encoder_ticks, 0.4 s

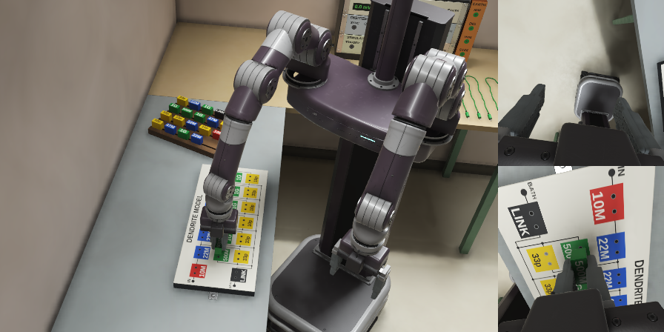R joints -4 55 46 52 1 27 -27, 492 -155 70, -1 0 -100, 51 -86 -1, 18. L joints 7 41 13 89 0 37 -7, 502 242 255, 0 0 -100, 0 -100 0, 94. Torso joints 830. Base. Camera 1270 464 1270, -61 -42 -67, -60 80 4
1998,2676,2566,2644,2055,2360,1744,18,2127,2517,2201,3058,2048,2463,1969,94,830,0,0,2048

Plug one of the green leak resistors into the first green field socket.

2000,2700,2561,2629,2055,2355,1743,0,2127,2517,2201,3058,2048,2463,1969,94,830,0,0,2048
